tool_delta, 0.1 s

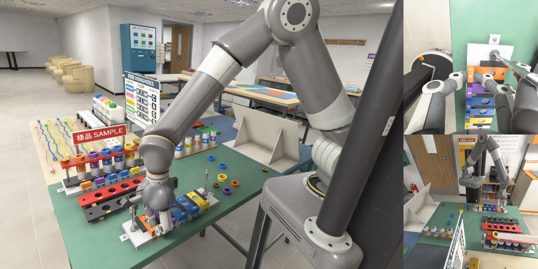R -99 502 489, -3 100 3, -66 -4 75, 9, tips 0 -17 176, 30 94 176, 0 15 178, -30 95 176. Base. Camera 1347, 3 37 93, 100 -8 0

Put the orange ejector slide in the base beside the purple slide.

R500500499501500500491t500499500i500501500m500501500 B500500500
